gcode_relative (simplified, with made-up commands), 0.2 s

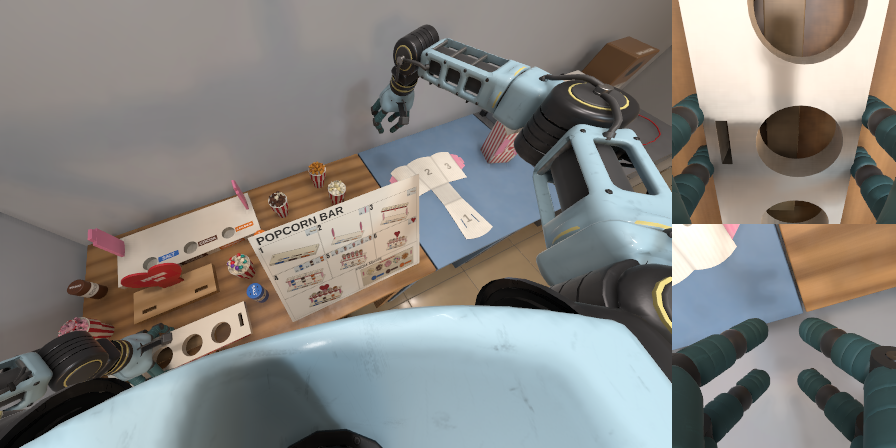R 648 -289 239, 26 -1 -97, 11 99 2, 17, tips 19 -17 131, 19 17 131, -19 17 131, -19 -17 131. L 193 414 33, 0 0 -100, -98 -19 0, 82, tips 19 48 131, 19 -50 131, -19 -50 131, -19 48 131. Base. Head -13 62. Camera 116 -14 685, 46 -11 -88, -22 -97 0

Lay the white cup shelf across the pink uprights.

T1 G91 G1 X0.0 Y0.0 Z0.0 A0.0 B0.0 C0.0 S17.8
T2 G91 G1 X-0.3 Y-0.2 Z9.4 A0.0 B0.0 C0.0 S66.7
T2 M100 (thumb) 0.0 -4.5 -0.9
T2 M100 (index) 0.0 5.6 -2.8
T2 M100 (middle) 0.0 6.9 -1.8
T2 M100 (ring) 0.0 -6.0 -2.7
